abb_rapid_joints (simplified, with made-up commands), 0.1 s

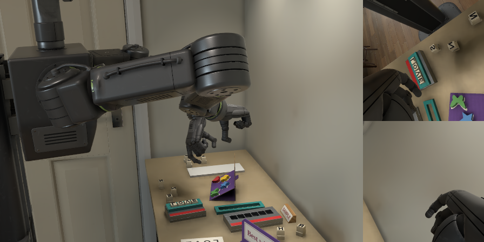R joints 108 38 -121 129 22 -59 101, 507 -52 1052, 35 13 -93, 87 31 37, 40, tips 13 3 97, 13 76 98, 5 37 62, -9 34 56, -18 33 50. L joints 87 42 -103 108 95 -59 -105, 468 93 945, 54 -16 -83, 81 36 46, 40, tips 13 -3 97, 13 -75 98, 5 -36 62, -9 -34 56, -18 -33 50. Torso joints 774. Base. Camera 59 -1019 1408, 27 92 -28, 95 -30 -4
T_ROB_R: MoveAbsJ [107.9,38.4,-120.9,128.9,22.0,-58.9,101.1], v10, fine, tool0;
T_ROB_R: g_MoveTo 40.2;
T_ROB_R: Set_thumb [12.7,3.3,97.2];
T_ROB_R: Set_index [12.7,75.6,98.5];
T_ROB_R: Set_middle [5.4,36.6,62.2];
T_ROB_R: Set_ring [-8.7,33.5,55.6];
T_ROB_R: Set_little [-18.2,33.2,50.1];
T_ROB_L: MoveAbsJ [86.9,42.0,-103.3,108.2,95.4,-59.0,-105.1], v10, fine, tool0;
T_ROB_L: g_MoveTo 40.1;
T_ROB_L: Set_thumb [12.6,-3.3,97.4];
T_ROB_L: Set_index [12.5,-75.5,98.5];
T_ROB_L: Set_middle [5.2,-36.3,62.1];
T_ROB_L: Set_ring [-8.5,-33.7,55.6];
T_ROB_L: Set_little [-18.4,-33.1,49.7];
Set_torso [774.3];
Set_base [0.0,0.0,0.0];

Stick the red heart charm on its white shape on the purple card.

T_ROB_R: g_MoveTo 39.9;
T_ROB_R: Set_thumb [12.4,3.4,97.8];
T_ROB_R: Set_middle [5.4,36.9,62.1];
T_ROB_R: Set_ring [-8.8,33.4,55.6];
T_ROB_R: Set_little [-18.0,33.2,50.2];
T_ROB_L: MoveAbsJ [87.0,41.8,-103.1,108.4,95.5,-59.0,-104.8], v30, fine, tool0;
T_ROB_L: Set_thumb [12.5,-3.2,97.3];
T_ROB_L: Set_index [12.9,-75.7,98.7];
T_ROB_L: Set_middle [5.2,-36.2,61.4];
T_ROB_L: Set_ring [-8.6,-33.6,55.3];
T_ROB_L: Set_little [-18.3,-33.1,49.7];
Set_base [0.0,-0.1,0.0];
